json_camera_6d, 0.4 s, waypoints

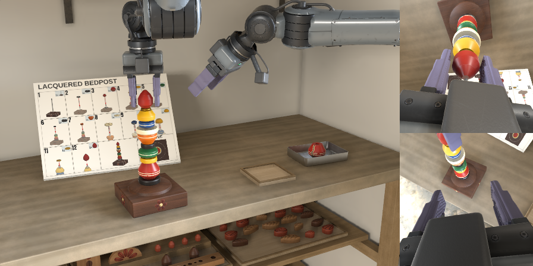R 9 -112 1159, -61 59 53, 47 -27 84, 72. L -136 -80 1217, 2 95 31, -100 3 -3, 47. Base. Camera 566, -2 -95 -30
{"right": {"position": [0.009, -0.112, 1.159], "rotation": [-0.636, -0.764, 0.109, 0.469, -0.270, 0.841], "gripper": 0.072}, "left": {"position": [-0.136, -0.080, 1.217], "rotation": [0.042, 0.309, -0.950, -0.999, 0.033, -0.033], "gripper": 0.047}, "base": [0.000, 0.000, 0.000]}

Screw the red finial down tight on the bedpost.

{"right": {"position": [0.009, -0.113, 1.159], "rotation": [-0.636, -0.764, 0.109, 0.469, -0.270, 0.841], "gripper": 0.072}, "left": {"position": [-0.135, -0.080, 1.217], "rotation": [0.726, 0.199, -0.658, -0.688, 0.230, -0.689], "gripper": 0.047}, "base": [0.000, 0.000, 0.000]}
